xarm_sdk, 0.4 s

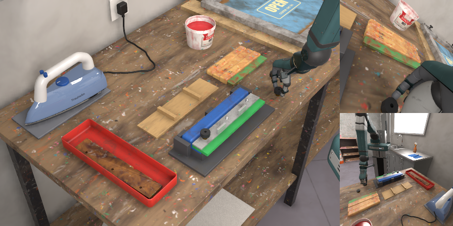R 596 85 27, -1 0 -100, 99 13 -1, 17, tips 15 25 125, 15 70 125, 7 44 74. Base. Camera -442 640 955, 72 -14 -67, -20 -98 -1
arm.set_servo_cartesian([596.0, 85.4, 27.3, -179.5, -0.1, 97.3])
arm.set_gripper_position(150)
arm.move_thumb(15.2, 24.8, 124.5)
arm.move_index(15.3, 69.8, 125.5)
arm.move_middle(6.5, 43.6, 73.8)
base.move(0.0, 0.0, 0.0)

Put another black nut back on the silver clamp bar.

arm.set_servo_cartesian([596.0, 85.4, 23.6, -179.6, -0.1, 97.2])
arm.set_gripper_position(0)
arm.move_thumb(15.3, 29.8, 124.5)
arm.move_index(15.3, 63.6, 125.4)
arm.move_middle(6.5, 43.7, 73.1)
